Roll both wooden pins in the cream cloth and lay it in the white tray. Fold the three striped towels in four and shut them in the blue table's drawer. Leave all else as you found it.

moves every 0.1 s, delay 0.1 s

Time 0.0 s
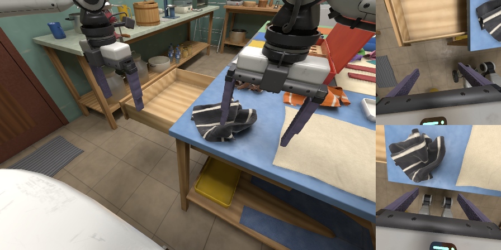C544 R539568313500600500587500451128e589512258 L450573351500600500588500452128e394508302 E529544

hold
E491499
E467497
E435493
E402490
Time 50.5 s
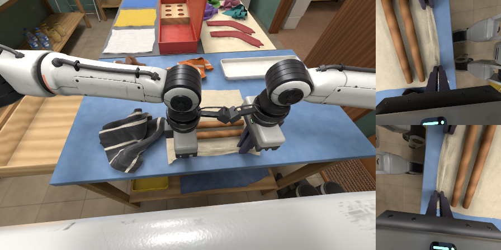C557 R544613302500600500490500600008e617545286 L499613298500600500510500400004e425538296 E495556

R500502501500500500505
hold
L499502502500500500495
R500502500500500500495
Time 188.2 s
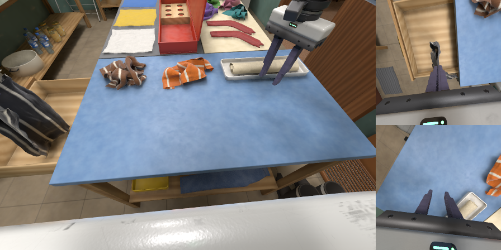C557 R566583349500600500442500581040e612530291 L371576322500600500600500510003e370525249 E495556

hold
hold
hold
hold
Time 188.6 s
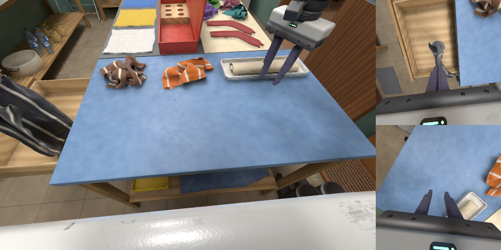C557 R566583349500600500442500581040e612530291 L371576322500600500600500510003e370525249 E495556

hold
hold
hold
L497506500
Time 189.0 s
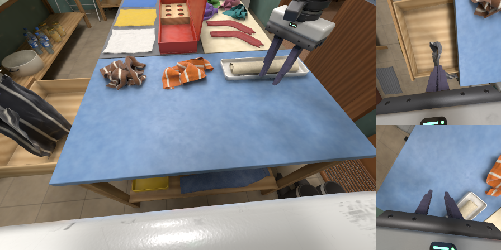C557 R566583349500600500442500581040e612530291 L371576322500600500600500510003e370525249 E495556

L493513499
L490518498
L488520498
L486520497
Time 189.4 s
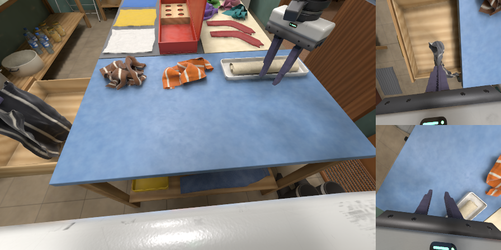C557 R566583349500600500442500581040e612530291 L368582321500600500600500510003e370527248 E495556

L483521498501500501500
L480521498501500502500
L478521498501500503500
L477521498501500503500
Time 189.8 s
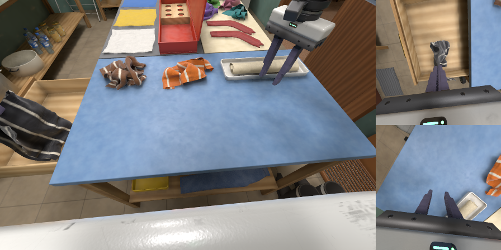C557 R566583349500600500442500581040e612530291 L360592320498600500600502510003e369530246 E495556

L476520498501500503500
L475520498501500503500
L474520498501500504500
L474520498501500504500
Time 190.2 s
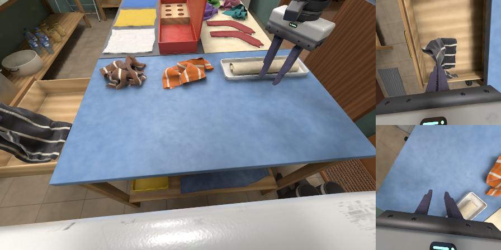C557 R566583349500600500442500581040e612530291 L349601319494600502599506510003e368532245 E495556

L474520497501500504500
L474518497501500504500
L474515498501500505500e500501501
L475513498501500505500
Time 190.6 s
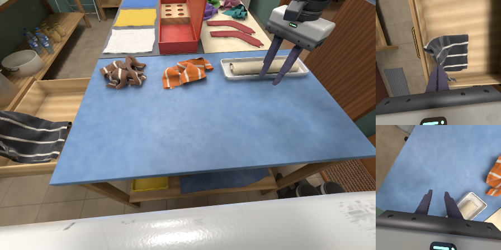C557 R566583349500600500442500581040e612530291 L337610318488599503599511510003e368535245 E495556

L476511498502500505500
L476511498501500504500
L477510498501500504500
L481508499501500504500
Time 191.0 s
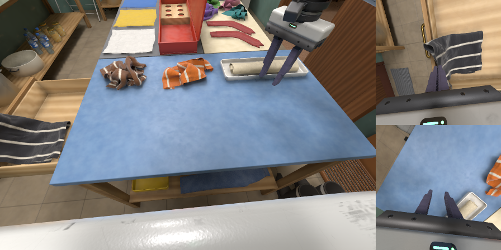C557 R566583349500600500442500581040e612530291 L326615317482598504598517510003e369536246 E495556

L486505499501500503500
L493502500501500502500
hold
L499500499
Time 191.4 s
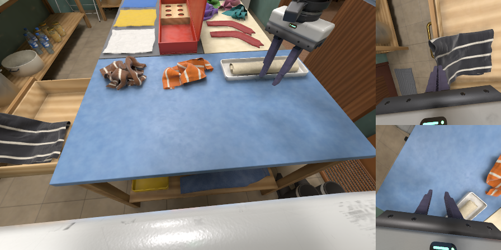C557 R566583349500600500442500581040e612530291 L321617317478597506597521510003e369538247 E495556

hold
hold
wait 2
L506498501499500500500
L513495502499499499500
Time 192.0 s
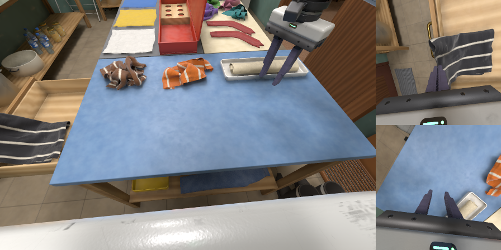C557 R566583349500600500442500581040e612530291 L321617316478597506597521510003e369538247 E495556

L518493503498499499500
L521493503498499498500
L524494504498499498500
L525496503498499499500
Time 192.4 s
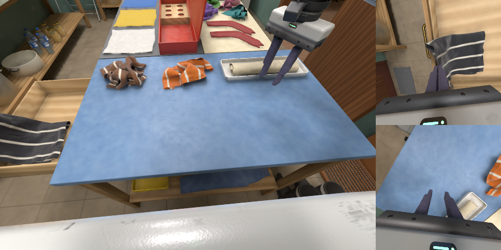C557 R566583349500600500442500581040e612530291 L329615318480598503597520511003e369537246 E495556

Re500500499 L526501504498499500500e501496503
L526505505498499499500
L527509505498499499500
L528513505498499500500
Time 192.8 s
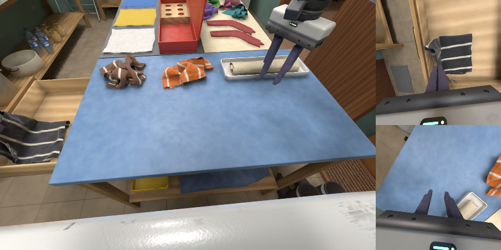C557 R566582349500600500442500581040e612529291 L340614320481598500597519512003e369534247 E495556

L528518504499499501500
L528522505
L525524505500500502500
L521525504500500503500
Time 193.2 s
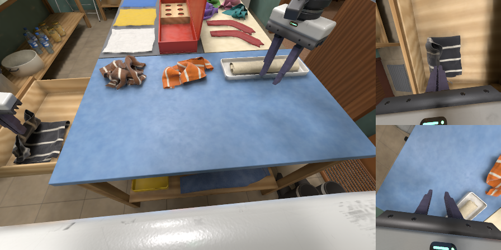C557 R566582349500600500442500581040e612529291 L354623322480598498597520513003e371538252 E495556

L518523503
L514520503500500501500
L511518503
L509517502
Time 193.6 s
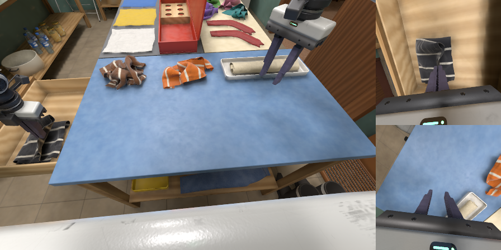C557 R566582349500600500442500581040e612529291 L361633324477597498596523513003e373541255 E495556

L508514502
L506511501500500501500e504501507
hold
L501501500
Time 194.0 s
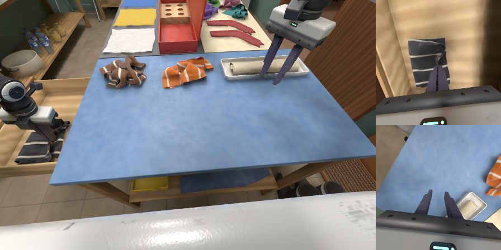C557 R566582349500600500442500581040e612529291 L364638324476597498596524513003e374543257 E495556

hold
hold
L500501502
L500503503
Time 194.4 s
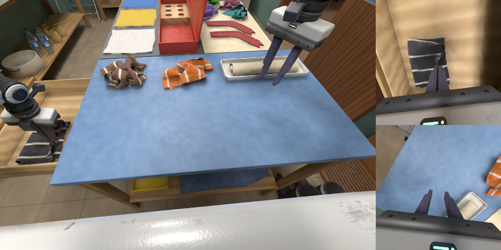C557 R566583349500600500442500581040e612530291 L364639324476597498596524513003e375543258 E495556

L500504502
L500503502
hold
hold
